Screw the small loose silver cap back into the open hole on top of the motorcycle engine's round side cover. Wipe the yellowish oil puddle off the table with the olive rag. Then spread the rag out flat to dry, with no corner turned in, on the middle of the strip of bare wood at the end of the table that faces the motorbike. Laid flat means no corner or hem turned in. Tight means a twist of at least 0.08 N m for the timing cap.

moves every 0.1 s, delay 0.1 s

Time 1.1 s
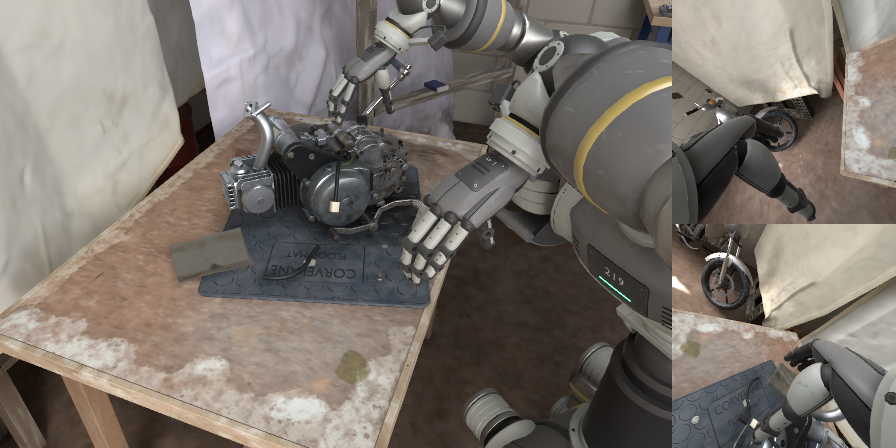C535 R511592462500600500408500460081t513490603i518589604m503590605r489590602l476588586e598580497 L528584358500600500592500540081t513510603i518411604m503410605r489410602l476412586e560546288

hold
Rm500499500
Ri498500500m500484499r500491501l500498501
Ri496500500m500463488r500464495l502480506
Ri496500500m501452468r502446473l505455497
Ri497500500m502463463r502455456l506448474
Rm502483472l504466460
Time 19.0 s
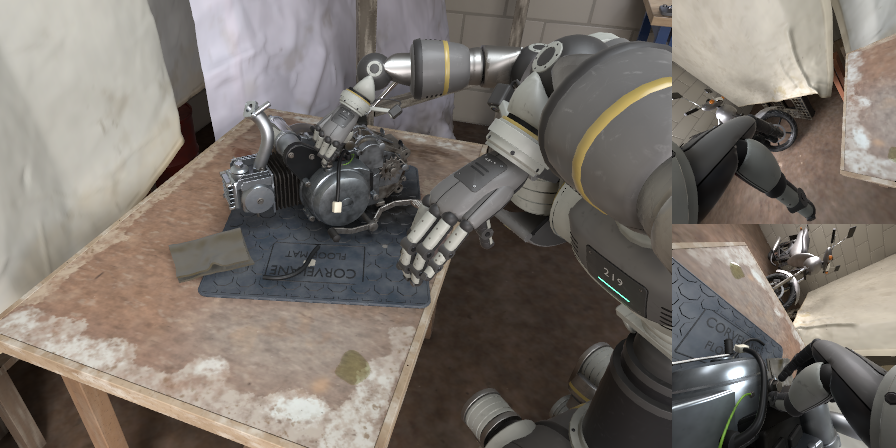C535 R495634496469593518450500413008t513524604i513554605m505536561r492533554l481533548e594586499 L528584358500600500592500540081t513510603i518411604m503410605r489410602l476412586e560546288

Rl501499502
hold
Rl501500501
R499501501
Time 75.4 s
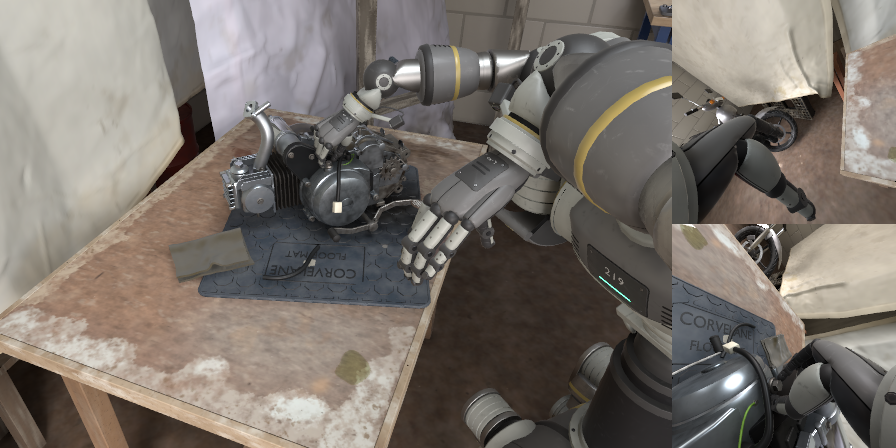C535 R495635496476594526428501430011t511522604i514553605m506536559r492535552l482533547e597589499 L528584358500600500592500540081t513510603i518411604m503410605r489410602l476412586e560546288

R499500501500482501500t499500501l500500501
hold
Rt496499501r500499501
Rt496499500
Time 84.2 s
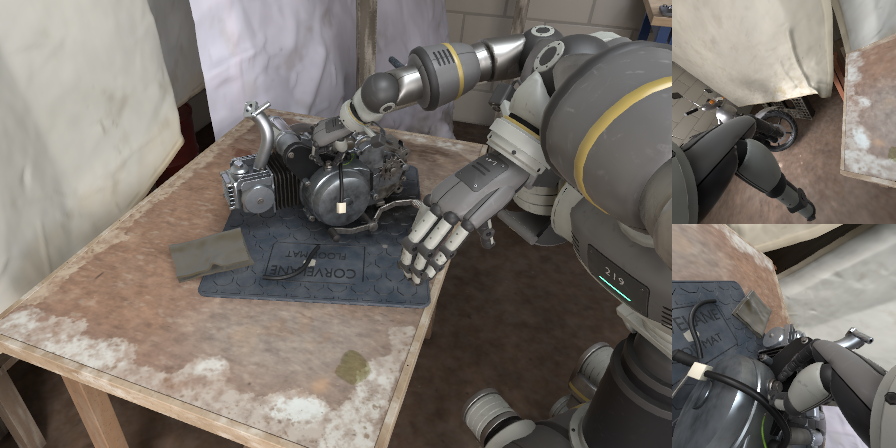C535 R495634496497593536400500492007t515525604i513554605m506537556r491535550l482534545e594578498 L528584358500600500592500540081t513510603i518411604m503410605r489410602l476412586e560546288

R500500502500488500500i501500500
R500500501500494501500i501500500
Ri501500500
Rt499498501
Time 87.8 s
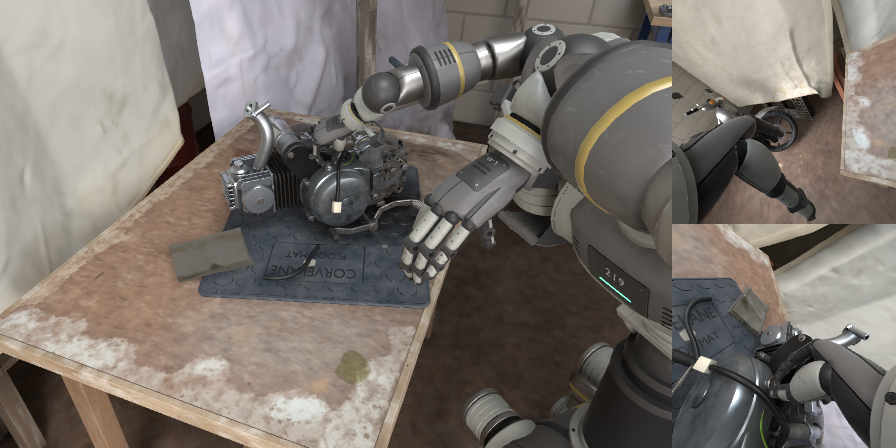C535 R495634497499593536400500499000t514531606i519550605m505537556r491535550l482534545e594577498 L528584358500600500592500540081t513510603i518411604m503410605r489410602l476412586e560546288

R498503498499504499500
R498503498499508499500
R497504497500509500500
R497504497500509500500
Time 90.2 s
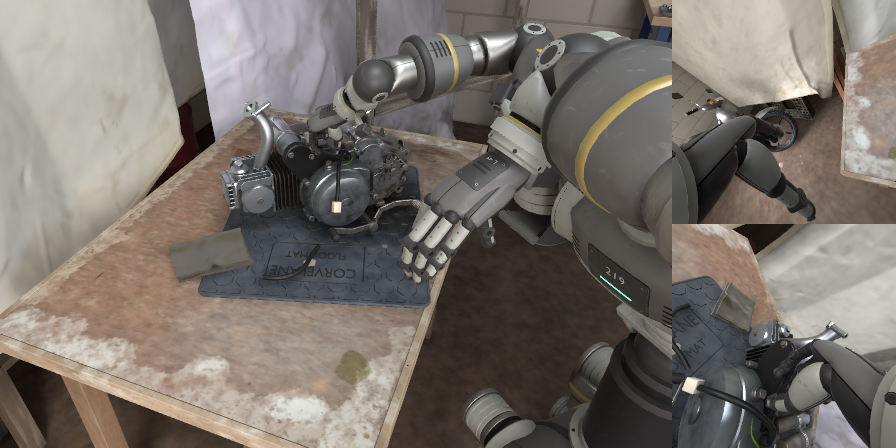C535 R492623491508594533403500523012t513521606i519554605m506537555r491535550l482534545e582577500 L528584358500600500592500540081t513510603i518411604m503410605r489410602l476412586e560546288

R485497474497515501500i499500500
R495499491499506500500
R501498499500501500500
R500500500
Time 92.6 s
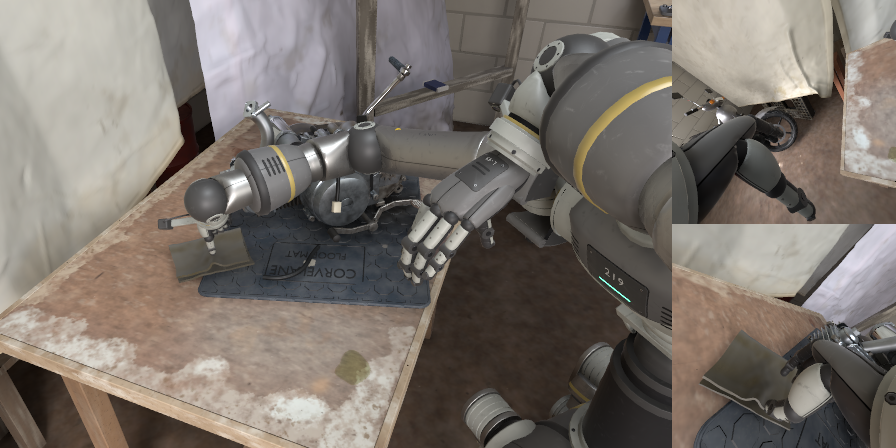C535 R435665464499600507478492597022t513515604i513563605m506536563r492534556l482533550e513614470 L528584358500600500592500540081t513510603i518411604m503410605r489410602l476412586e560546288

R498507502501499500500
R500502500500499500500
R500500500
hold
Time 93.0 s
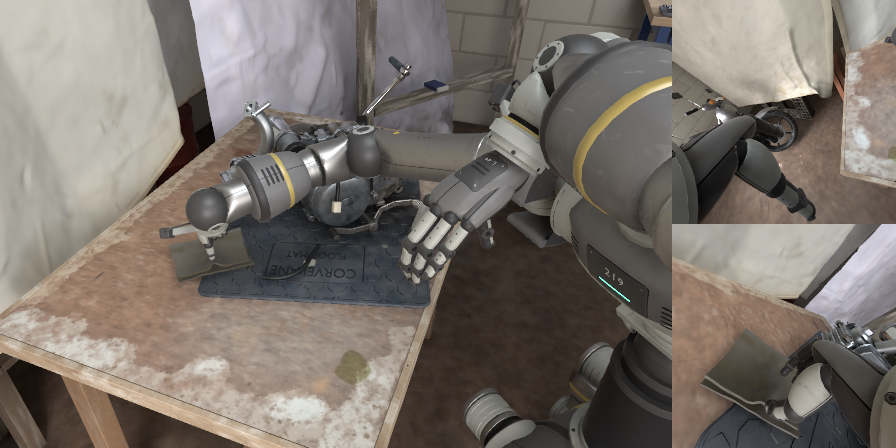C535 R434667465498600509477491597022t513515604i513563605m506536563r492534556l482533550e513615470 L528584358500600500592500540081t513510603i518411604m503410605r489410602l476412586e560546288

R500501500
R500507499
R499513499e498502497
R499515500e498502497
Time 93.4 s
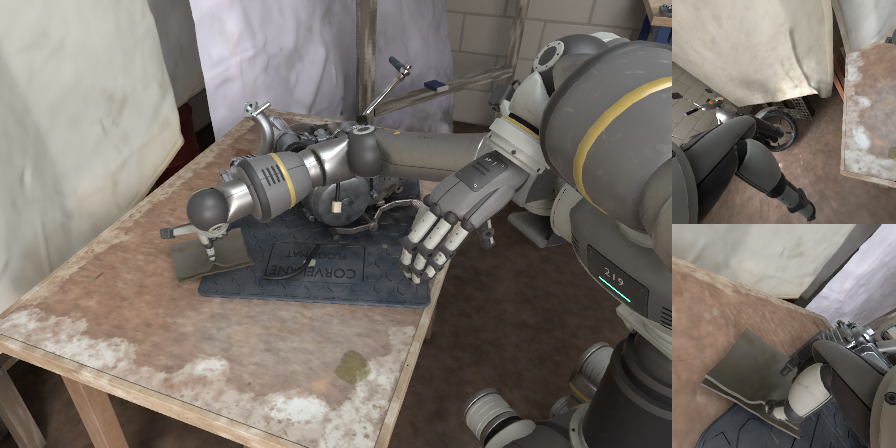C535 R434669465498600508476491597022t513515604i513563605m506536563r492534556l482533550e513616470 L528584358500600500592500540081t513510603i518411604m503410605r489410602l476412586e560546288

R500513500
R501511500
R500508500
hold
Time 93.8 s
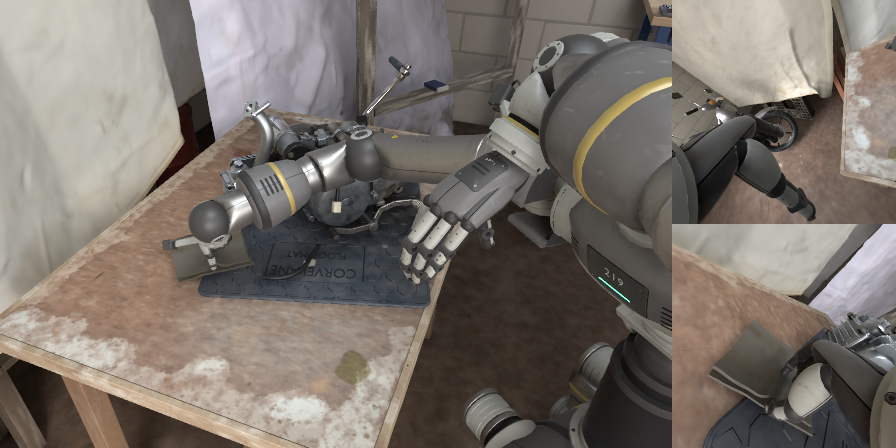C535 R434675465498600508476491597022t513515604i513563605m506536563r492534556l482533550e513617469 L528584358500600500592500540081t513510603i518411604m503410605r489410602l476412586e560546288

R500502500
hold
hold
hold
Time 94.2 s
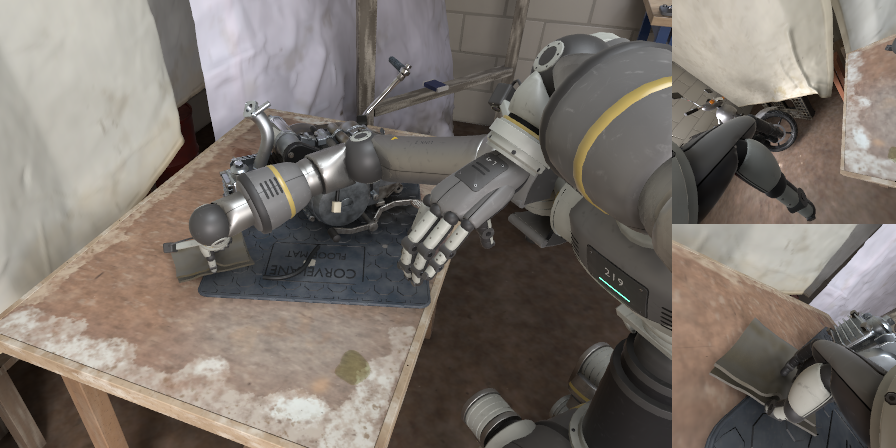C535 R434676465498600508476491597022t513515604i513563605m506536563r492534556l482533550e513617469 L528584358500600500592500540081t513510603i518411604m503410605r489410602l476412586e560546288

hold
hold
R500499500
hold
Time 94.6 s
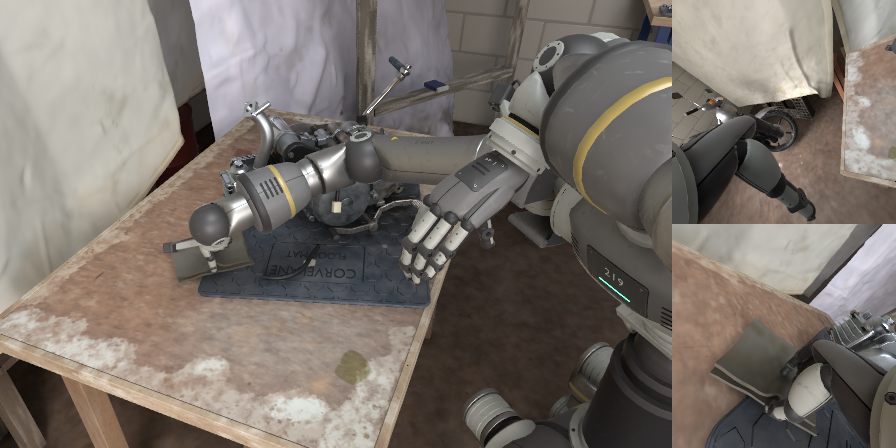C535 R434676465498600508476491597022t513515604i513563605m506536563r492534556l482533550e513617469 L528584358500600500592500540081t513510603i518411604m503410605r489410602l476412586e560546288

hold
hold
Rt500504500i500497500
Rt500505500i500496500
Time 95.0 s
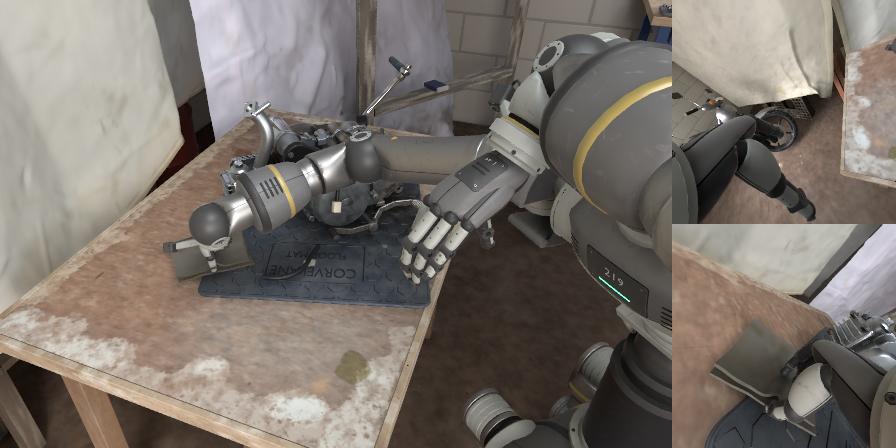C535 R434675465498600508476491597022t513515604i513563605m506536563r492534556l482533550e513617469 L528584358500600500592500540081t513510603i518411604m503410605r489410602l476412586e560546288

Rt500505500i500496500
Rt500504500i500496500
Rt500504500i500496500
Rt500504500i500496500
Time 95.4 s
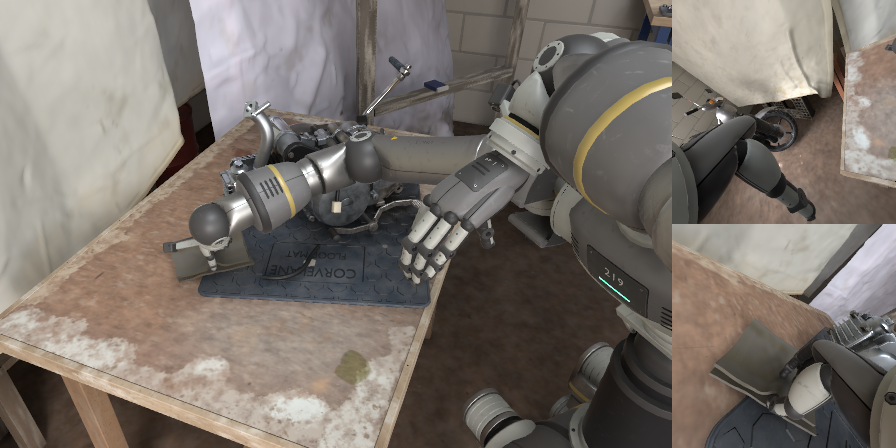C535 R434675465498600508476491597015t513520604i513559605m506536563r492534556l482533550e513617469 L528584358500600500592500540081t513510603i518411604m503410605r489410602l476412586e560546288

Rt500504500i500496500
Rt500504500i500496500
Rt500504500i500496500
Rt500504500i500496500
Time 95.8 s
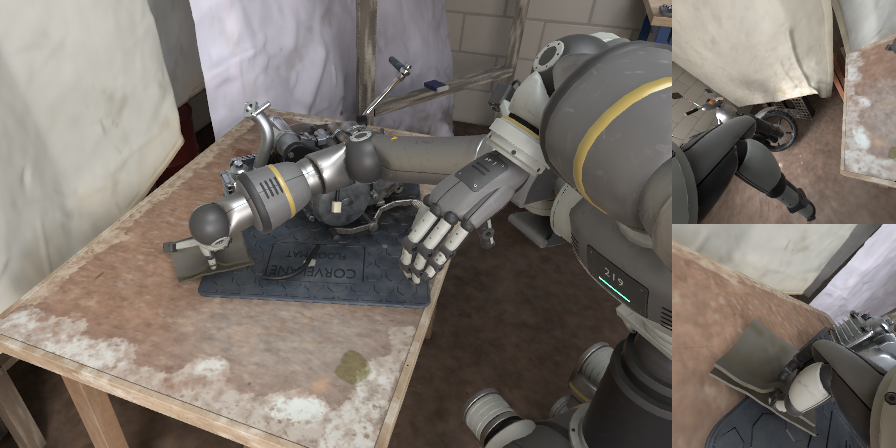C535 R434675465498600508476491597008t513525604i513554605m506536563r492534556l482533550e513617469 L528584358500600500592500540081t513510603i518411604m503410605r489410602l476412586e560546288

Rt500504500i500496500
Rt500504500i501496500
Rt500504500i501496500
Rt500504500i501496500
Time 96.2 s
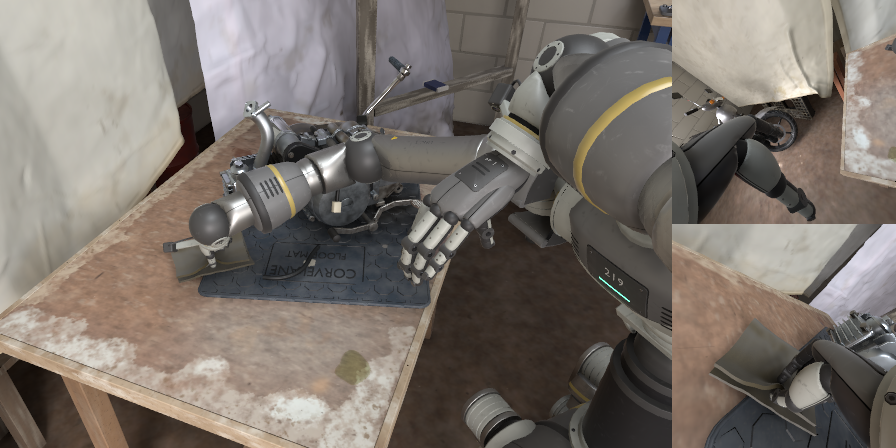C535 R434675465498600508476491597002t513529604i513550605m506536563r492534556l482533550e513617469 L528584358500600500592500540081t513510603i518411604m503410605r489410602l476412586e560546288

Rt500505500i500496500
Rt500505500i500496500
Rt499505500i500495500
Rt500507500i501494499
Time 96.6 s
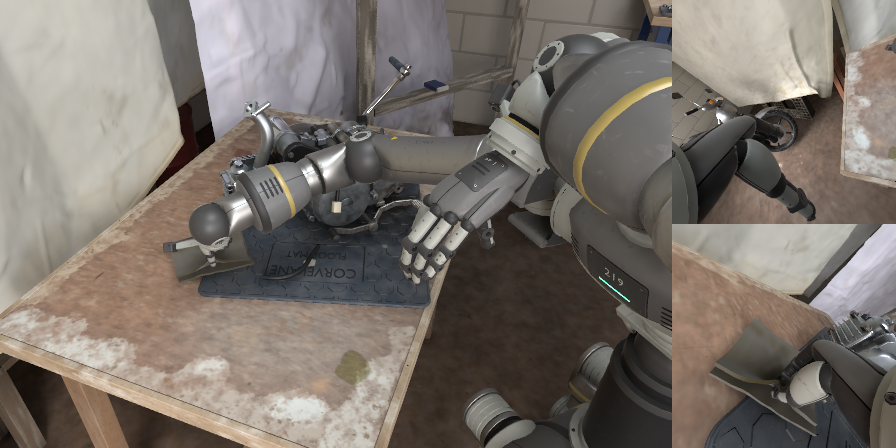C535 R434675465498600508476491597000t513532605i513547606m506536563r492534556l482533550e513617469 L528584358500600500592500540081t513510603i518411604m503410605r489410602l476412586e560546288

Rt500509499i501493498
Ri501495499
Rt502522493i504479492m500500498r500500499l500500499
Rt504535483i507466481m500500497r500500497l500500498
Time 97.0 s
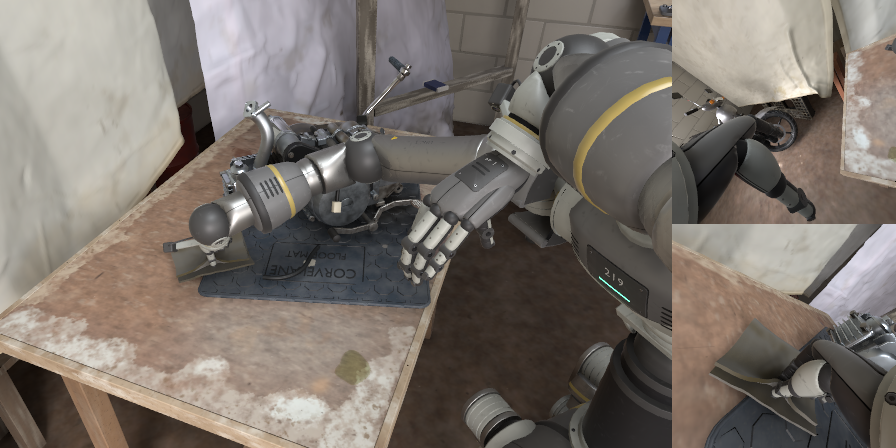C535 R434675465498600508476491597000t512533606i513548607m506537563r492534556l482533550e513617469 L528584358500600500592500540081t513510603i518411604m503410605r489410602l476412586e560546288

Rt506545473i510458471
Rm500500497l501500498
Rm500500497r500500498l501500498
Rr500500498
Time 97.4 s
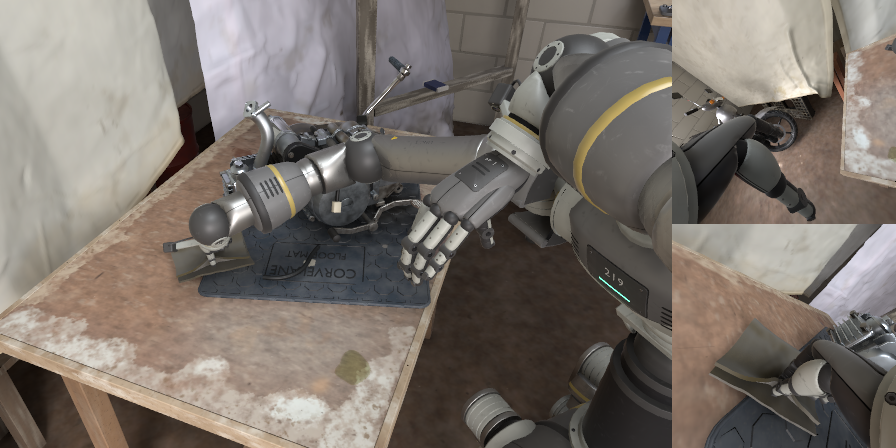C535 R434675465498600508476491597000t512535606i513546606m506537560r492534553l482533548e513617469 L528584358500600500592500540081t513510603i518411604m503410605r489410602l476412586e560546288

Rm500500497r500500498l500500498
Rr500500498l500500498
R501498498t507543474m500500497r500500498
R501494494r500500498l500500498
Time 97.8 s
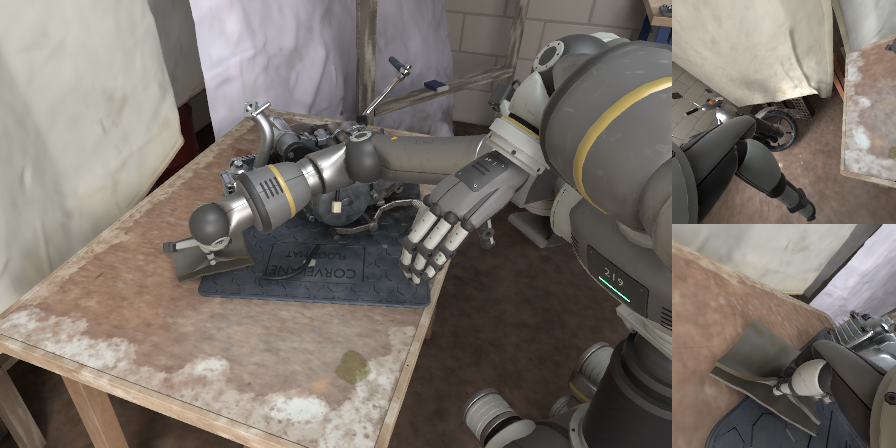C535 R434675465498600508476491597000t512535606i513547606m506537556r492534550l482533545e513617469 L528584358500600500592500540081t513510603i518411604m503410605r489410602l476412586e560546288

R502491492m500500498r500501498
R502491492m500500498l500501499
R501493495l500501499
Rr500501499
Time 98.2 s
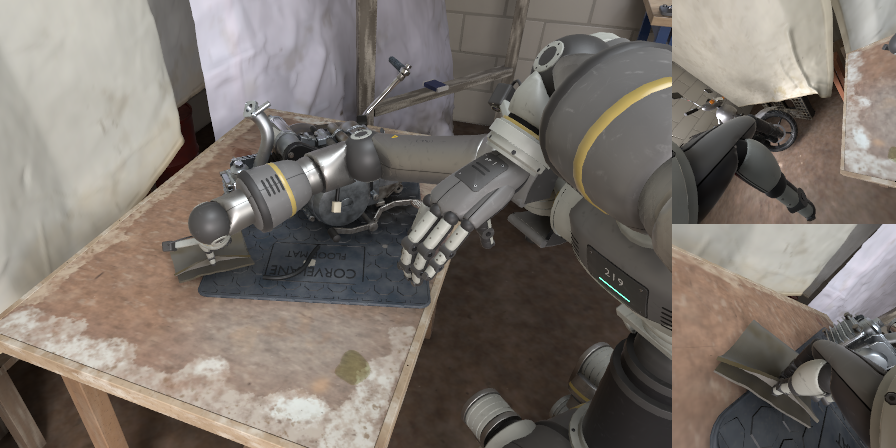C535 R435672462498600508476491597000t513535606i513547606m506537554r492534548l482534544e513616469 L528584358500600500592500540081t513510603i518411604m503410605r489410602l476412586e560546288

R500499499l500501499
hold
Rr499501499
hold
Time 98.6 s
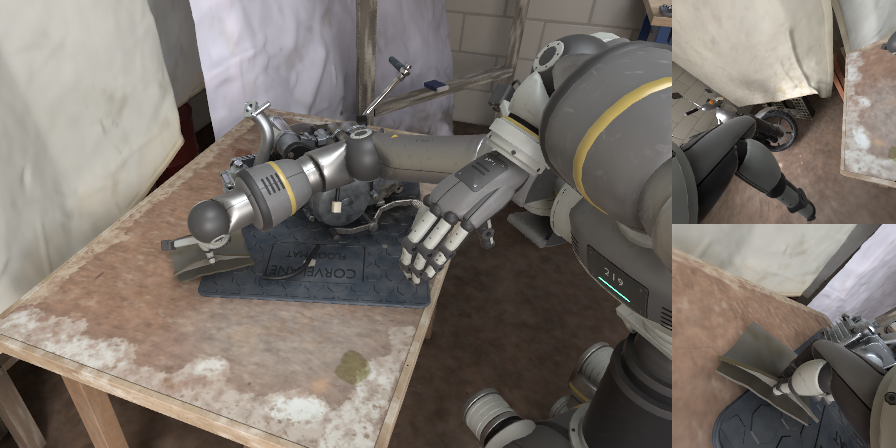C535 R435671461498600508476491597000t513535606i513547606m506537553r492535547l482535543e513616469 L528584358500600500592500540081t513510603i518411604m503410605r489410602l476412586e560546288

hold
hold
hold
Ri510458471
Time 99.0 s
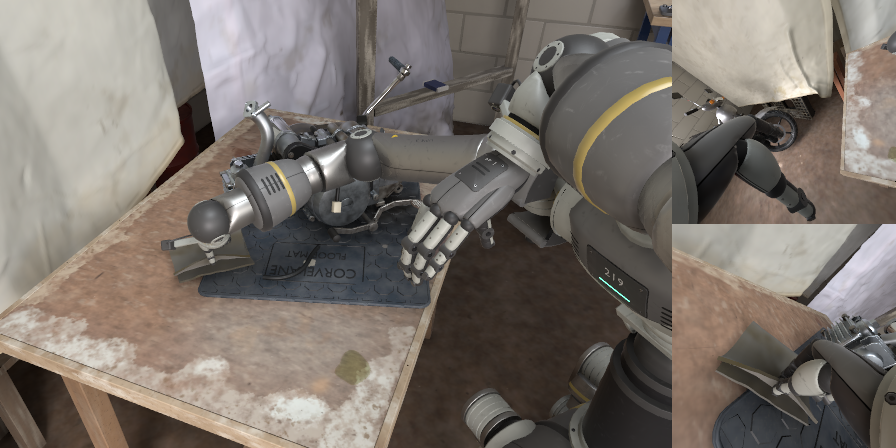C535 R435671461498600508476491597000t513535606i513547606m506537553r491536547l482535543e513616469 L528584358500600500592500540081t513510603i518411604m503410605r489410602l476412586e560546288

hold
hold
hold
hold
